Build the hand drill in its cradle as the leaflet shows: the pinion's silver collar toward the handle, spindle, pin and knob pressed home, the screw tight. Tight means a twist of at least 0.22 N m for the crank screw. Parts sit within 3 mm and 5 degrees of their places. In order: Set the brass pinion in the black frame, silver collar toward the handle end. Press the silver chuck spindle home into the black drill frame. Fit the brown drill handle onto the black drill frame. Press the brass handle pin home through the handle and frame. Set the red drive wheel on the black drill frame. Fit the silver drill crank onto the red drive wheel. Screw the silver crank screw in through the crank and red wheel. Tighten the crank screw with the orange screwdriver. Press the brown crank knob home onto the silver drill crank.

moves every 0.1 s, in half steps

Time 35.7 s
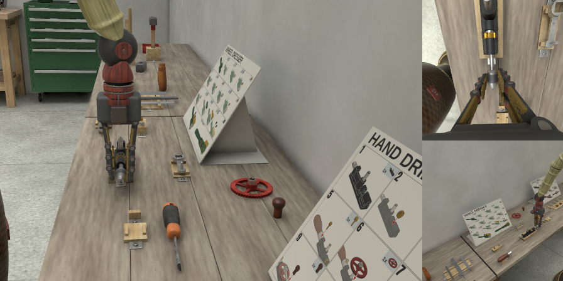C520 R451605487500600501598500517025e406446460

hold
R496494499
R498492499
R500492500
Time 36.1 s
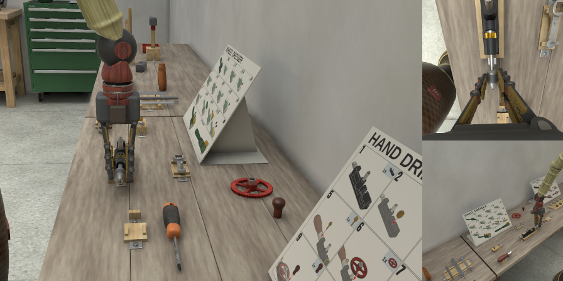C520 R451605488500600501598500517025e406445460

hold
R503494499
R503496499
hold
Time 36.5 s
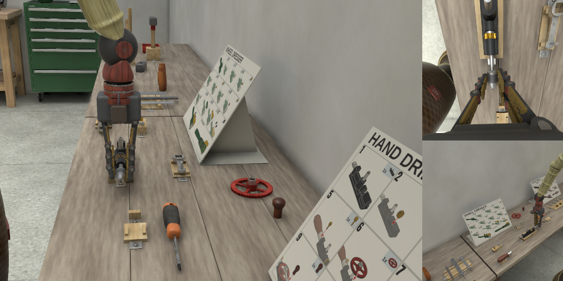C520 R451605488499600500598501518025e406446461

hold
R498496499
R497496503
R498496506
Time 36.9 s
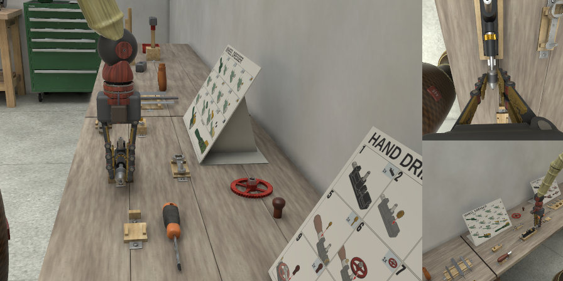C520 R451605489500600501598500517025e406446461

R497496507
R497496507
R497496507
R497494507
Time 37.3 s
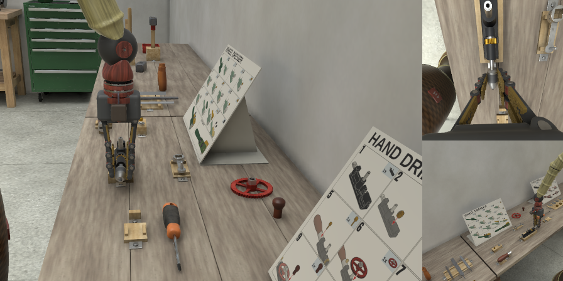C520 R451605491500600501598500518025e406446462

R497494507
R497496507
R497496507
R499494508
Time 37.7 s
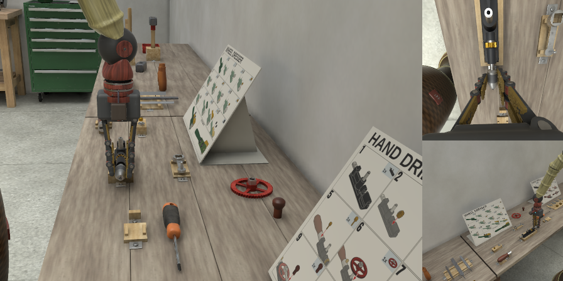C520 R450605493500600501598500517025e406446463

R499494508
R497496507
R497496507
R497494507
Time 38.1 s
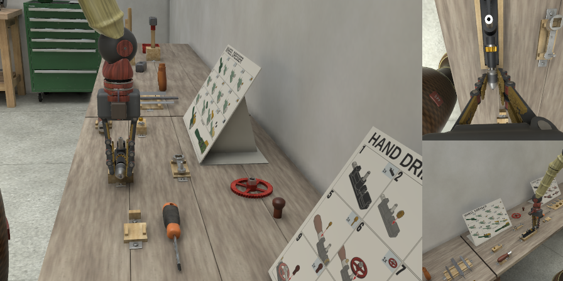C520 R450605495500600501598500518025e406446464

R499494508
R499496508
R498496506
hold
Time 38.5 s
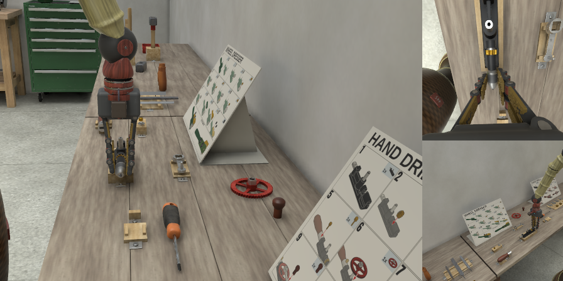C520 R450605496500600500598500518025e406446465

hold
R499496497
R500496494
hold
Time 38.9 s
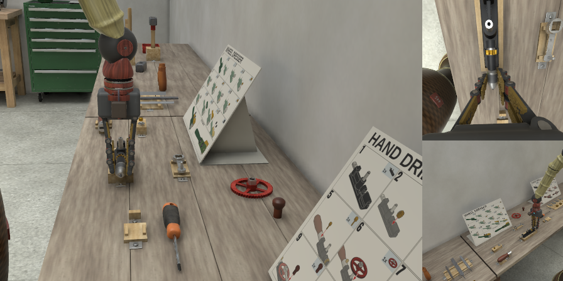C520 R450605496499600501598500518025e406446465

R501494492
hold
hold
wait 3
R498496499
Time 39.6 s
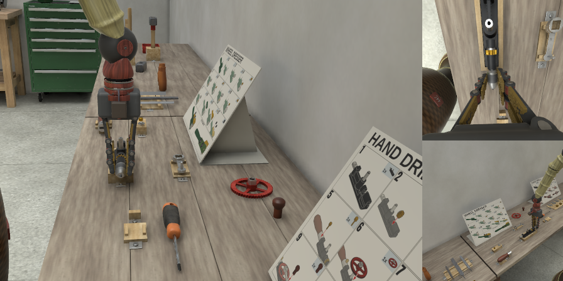C520 R450605496499600501598500518025e406446464

R499498502500500500512
R499496502
R499496502
hold
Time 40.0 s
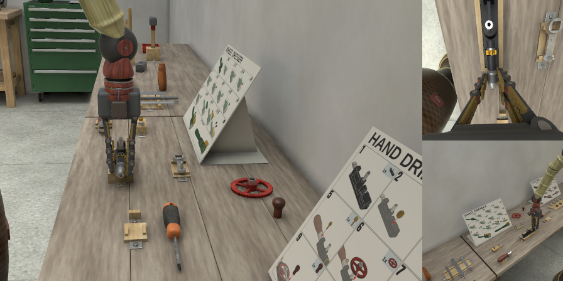C520 R450605496499600501598500518026e406446465

hold
hold
R500494496
R499476497
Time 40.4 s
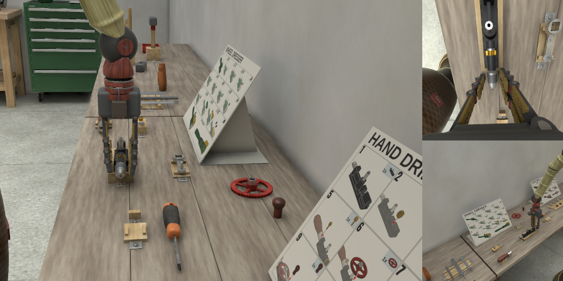C520 R450604496499600501598501518037e406446465

R499454497
R499436497
R497432501500500500503
R491444522
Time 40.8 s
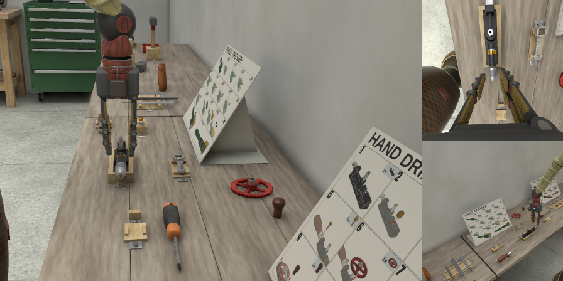C520 R449592497500600501598500518037e399440460

R483464551
R470482591
R458494621
R453498636
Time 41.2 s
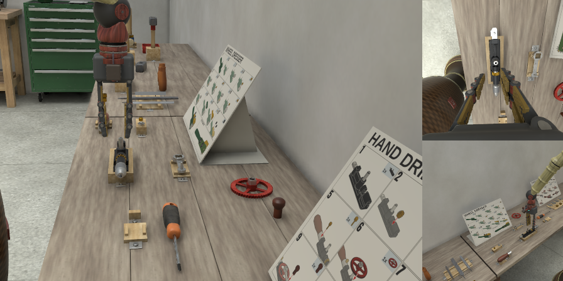C520 R442589518500600500598500518040e395440467

R451498640
R451496640
R452498638502500501500
R452498638
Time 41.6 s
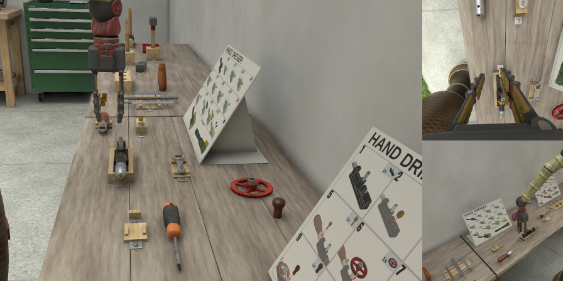C520 R432589548500600499598500518040e393445482

R453500640
R453512636
R456526627
R463536604
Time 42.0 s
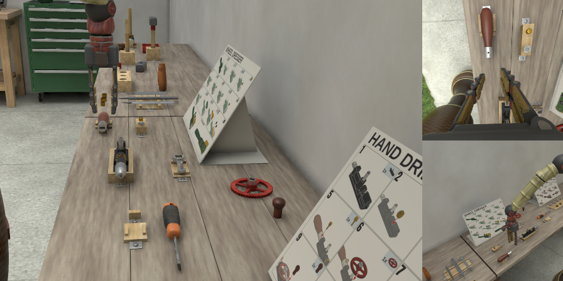C520 R422593576500600499598500518040e390455500

R471538581
R481530550
R489520528
R496508511
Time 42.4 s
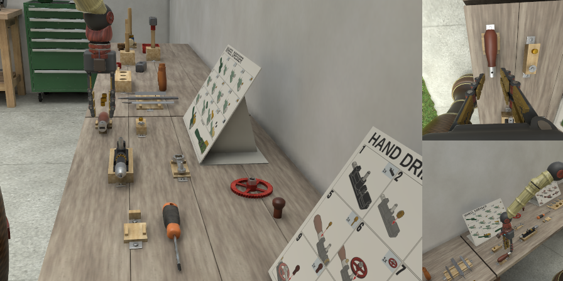C520 R418599586500600499598500518040e389463509

hold
hold
hold
hold
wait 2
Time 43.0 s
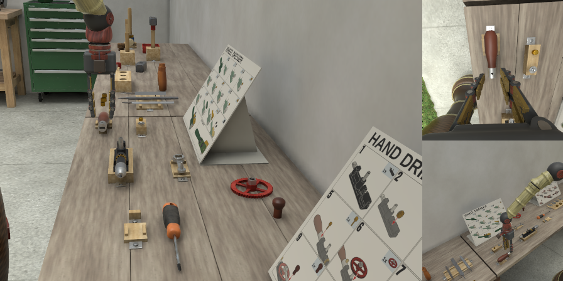C520 R418599586500600500598500518040e389463510

hold
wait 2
R499516497
R499538497501500498500
R499546497
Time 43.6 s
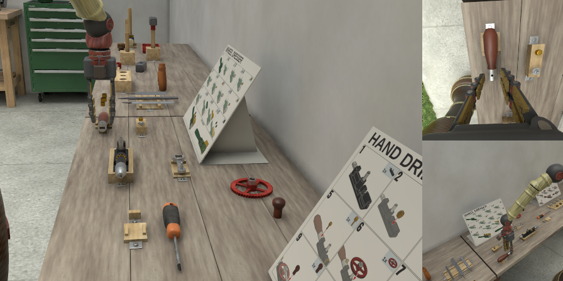C520 R418603586500600500598500518040e390466511

R498536499
R498520499
R499506497500500500460
hold
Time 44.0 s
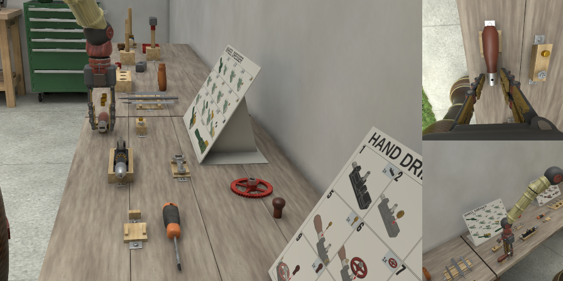C520 R418609586500600500598500518040e390469513

R499496497
hold
hold
hold
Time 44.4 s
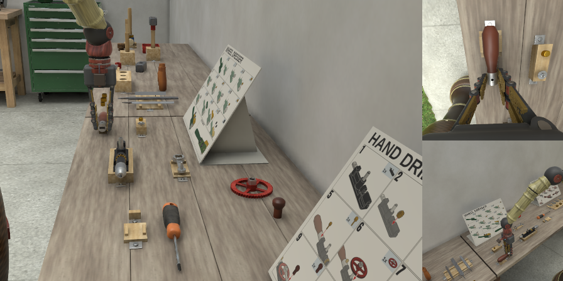C520 R418609586500600500598500518025e390469513

hold
hold
hold
hold
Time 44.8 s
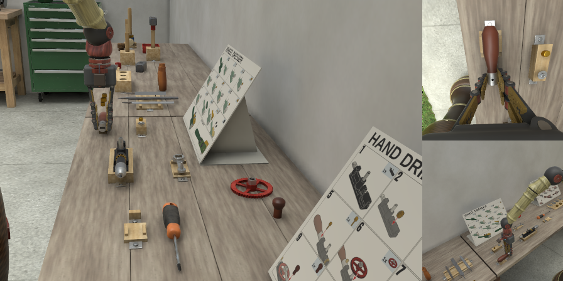C520 R418609586500600500598500518025e390469513

R499492497
R499474497
R499452497
R501432498
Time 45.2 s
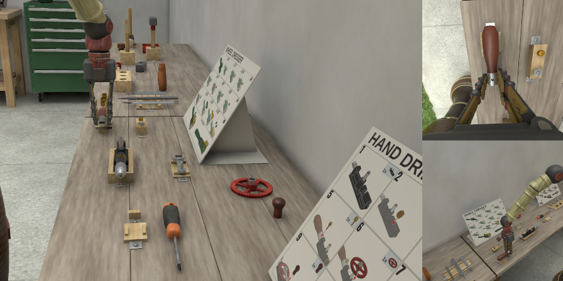C520 R418603586500600500598500518025e390466512

R502424494
R510422478
R523428457
R546448423
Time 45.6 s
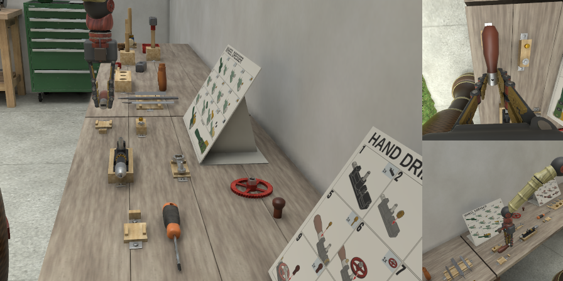C520 R421589581500600500598500518025e389457504

R565478392
R568522383
R562554393
R547572417
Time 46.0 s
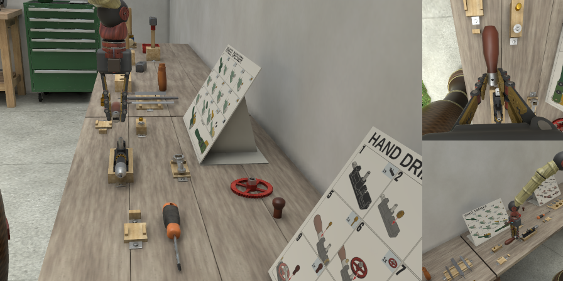C520 R436595558500600500598500517025e395453493

R533568442
R519550462
R511528476
R505510487
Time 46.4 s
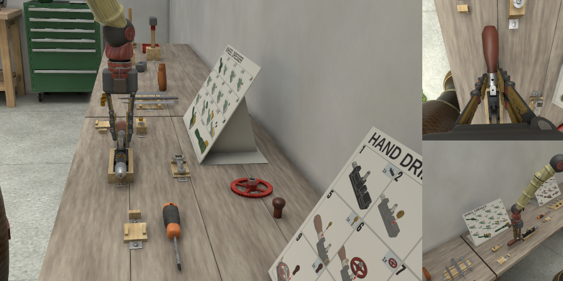C520 R440605551500600499598500518025e401457494

hold
hold
hold
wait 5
R500496496
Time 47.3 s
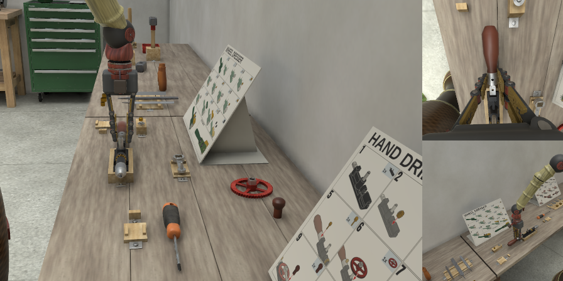C520 R440605551500600500598500518025e401457494

R498496493
R499496491
R499494491
R499494491
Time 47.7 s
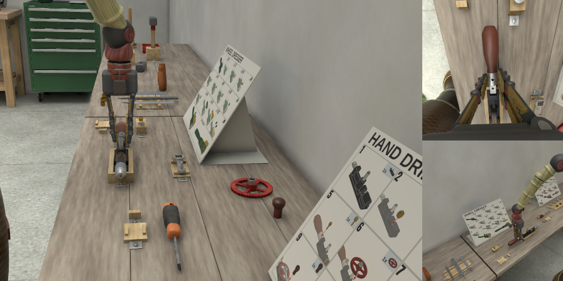C520 R440605550500600500598500518025e401457493

R500496494
R500498496
R500500496
hold
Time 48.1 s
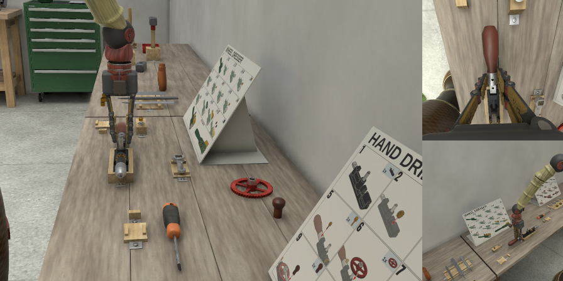C520 R440606549500600500598500518025e401457493

R500498496
hold
R500496496
R498496493
R499496491
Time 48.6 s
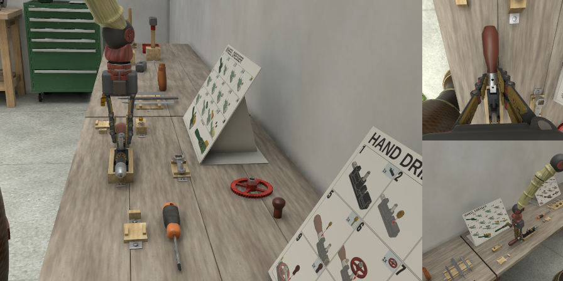C520 R440606549500600500598500518025e401457493

R501496487
R502496488
R502496488
R501496487
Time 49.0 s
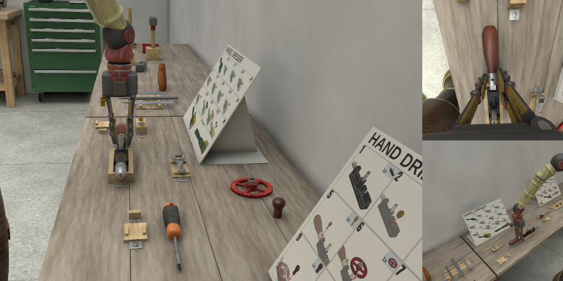C520 R440606547500600500598500518025e401456492

R501496487
R501496487
R501496487
R501496487
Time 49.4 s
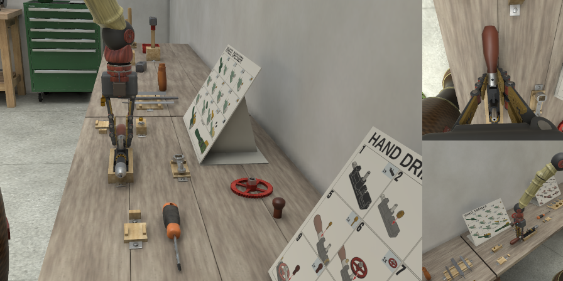C520 R441606544500600500598500518025e401456490

R501496487
R502496488
R502496488
R501496487
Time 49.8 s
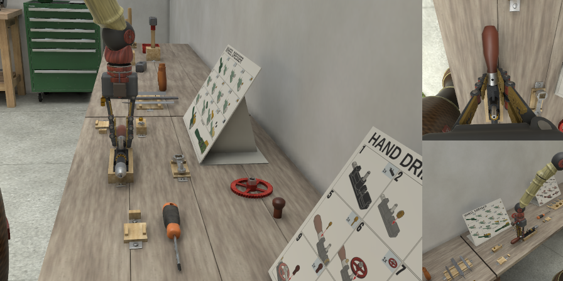C520 R441606542500600500598500518025e402455489

R500496489
R499496491
hold
hold
R498496493
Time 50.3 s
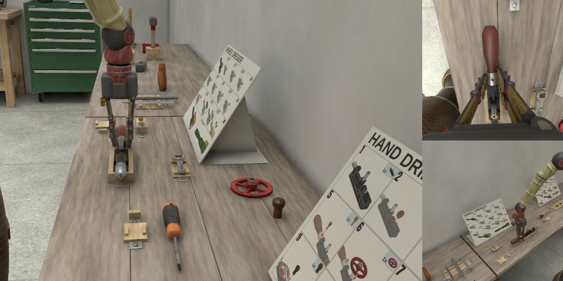C520 R441606542500600500598499517025e402455489

R499496497498500499512
hold
hold
hold
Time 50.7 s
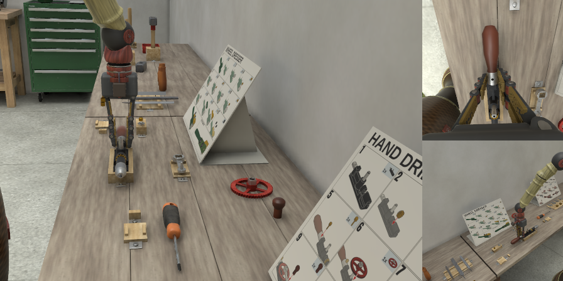C520 R441606542501600499598499517027e402455489

hold
hold
R499494497
R499474497
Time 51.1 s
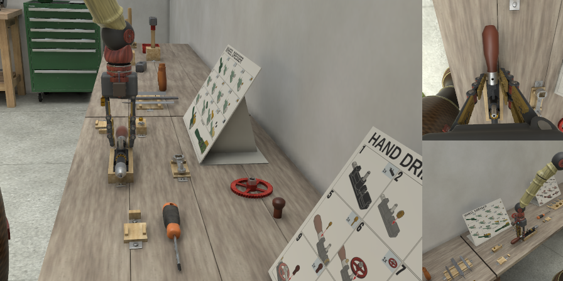C520 R441605542501600499598499517037e402455489

R499452497
R499434497
R499432502500500500489
R503442527500496500500
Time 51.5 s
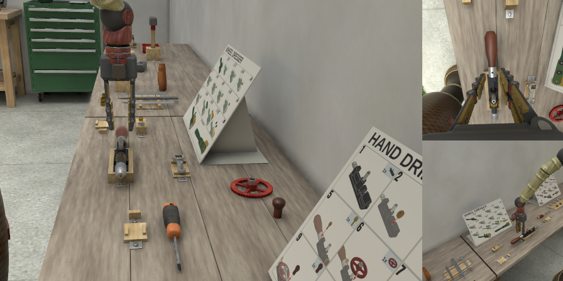C520 R441592543501600500598499518037e398449484

R505464555499494502500
R508484597499490502500
R509494628502486501500
R509498645502482501500
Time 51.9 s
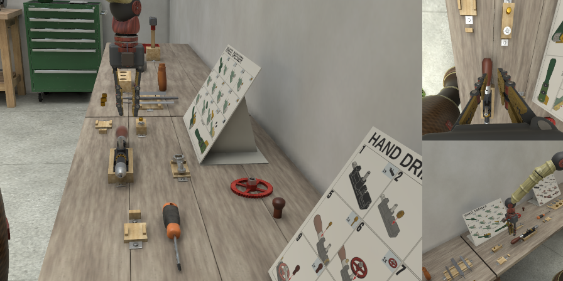C520 R443589565500600499597500526026e399453493

R509498645502482501500
R509506640503484499500
R508518631504484500500
R506534607504484501500
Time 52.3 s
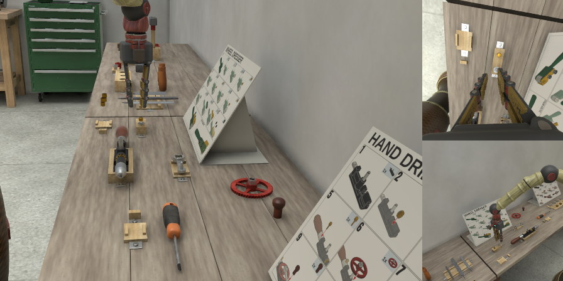C520 R444591592500600499593500536026e402469512

R504546579504488501500
R501540548503492499500
R502524524
R502508507504498500500
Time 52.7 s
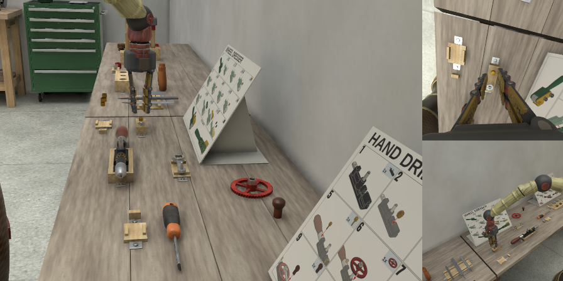C520 R444600605500600499590501543026e403482520

hold
hold
hold
hold
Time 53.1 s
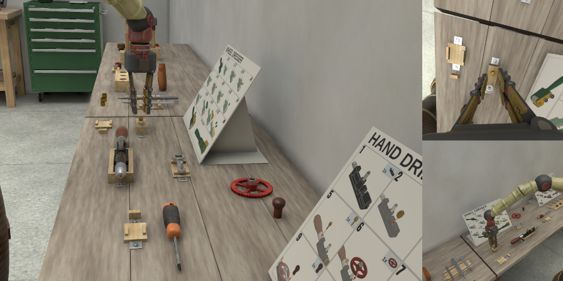C520 R445601605499600500590500543026e404482520

hold
hold
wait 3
R499510497
R499522497499500497500
